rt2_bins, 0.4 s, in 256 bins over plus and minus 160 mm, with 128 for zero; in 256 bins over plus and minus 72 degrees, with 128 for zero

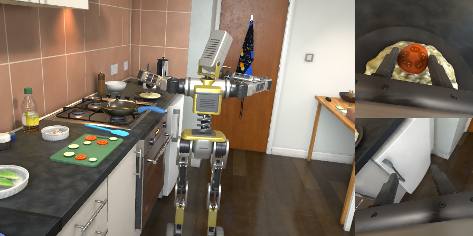R 540 -86 151, 70 44 -56, 53 -85 0, 60. L 689 461 45, 81 17 -57, 21 -98 1, 54. Base. Camera -1972 141 618, 96 2 -29, 4 -100 6

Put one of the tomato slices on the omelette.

0 128 128 128 128 128 128 115 128 128 124 128 128 128 84 128 128 128
